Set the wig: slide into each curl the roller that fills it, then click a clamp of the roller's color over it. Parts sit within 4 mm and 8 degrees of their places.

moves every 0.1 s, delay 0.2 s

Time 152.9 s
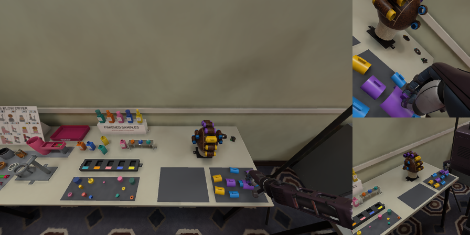C542 R594669319500600505501495600000t512532605i519545605m503544605r492534549l482534544e613576255 E500542

R474460532503500500500r500501499l500501499
R474461531503500500500
R474461532503500500500e496489518
R474462533503500500500
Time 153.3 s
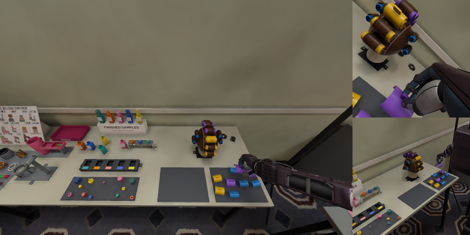C542 R584652333500600509501491600000t512532605i519545605m503544605r491534548l482535543e613571259 E500542

R473462533503499500500
R472464533t501521491r500501499
R471463534502500500500
R470467536502500500500
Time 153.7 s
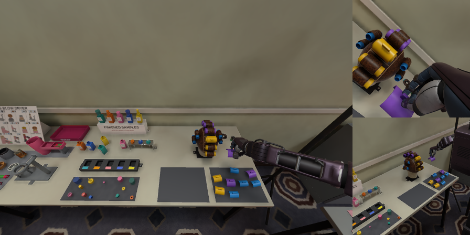C542 R573637346500599513500487599000t512532605i519545605m503544605r492535547l482535543e610567267 E500542

R470471536502500500500
R469478537502500500500e477494533
R470485537502500499500e474496533
R474495532502500499500e475500528
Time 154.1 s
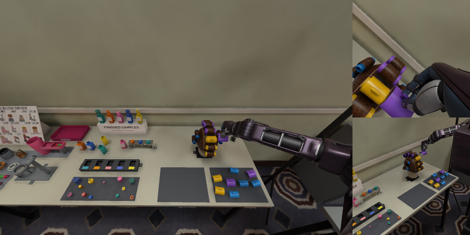C542 R561624361499599515501485599000t512532605i519545605m503544605r492536547l482535543e604564280 E500542

R480503525
R490507514
R496508505501500500500
hold
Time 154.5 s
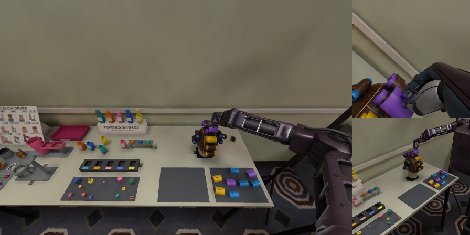C542 R552623374500599517500483599000t512532605i519545605m503544605r492536547l482535543e594564292 E500542

R499501498
hold
R499500499
hold
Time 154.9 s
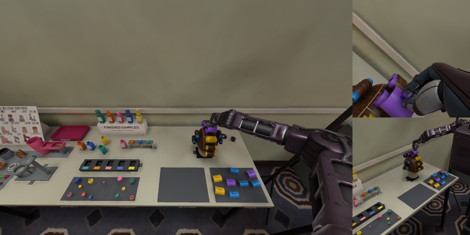C542 R552625375500598517500483598000t512532605i519545605m503544605r492536547l482535543e592566293 E500542

R498502500503499498500
R497506500506498497500
R497511500505498498500
R499514501
R499514502
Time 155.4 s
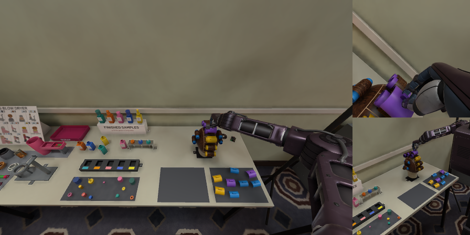C542 R551626375502598521499479598000t512532605i519545605m503544605r492536547l482535543e592567293 E500542

R499512502
R499511501
R500515501
R500516502
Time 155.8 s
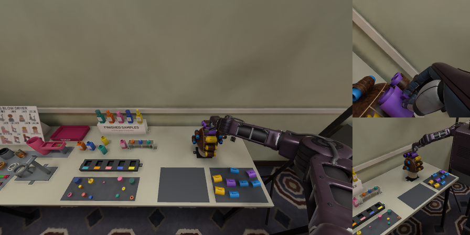C542 R551631377502597523498477597000t511531605i519544605m503544605r492536547l482535543e590571293 E500542

Rt504521491i498491496r500501500
hold
hold
R499505501499500500500
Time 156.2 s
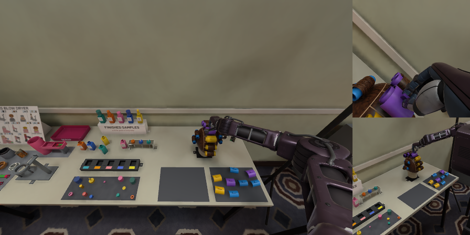C542 R552631378502597524498476597000t511532604i519545605m503544605r492536547l482535543e590572295 E500542

R499497499500500500500
R499496499
R498496498501500500500
R498496498e500495501
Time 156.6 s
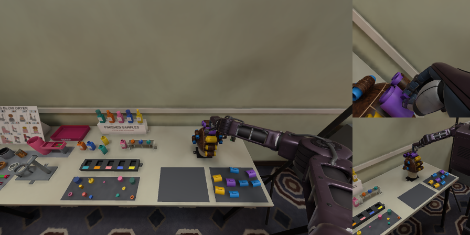C542 R551631376502597524498476597000t511532604i519545605m503544605r492536547l482535543e591571293 E500542

Re500495501
hold
hold
R498499499
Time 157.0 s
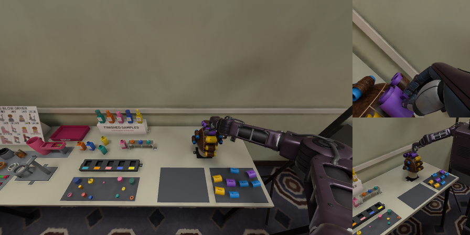C542 R551631376502597524498476597000t512532604i519545605m503544606r492536547l482535543e591571292 E500542

R498501499
R498501499
Rm501489494
hold
R499501499
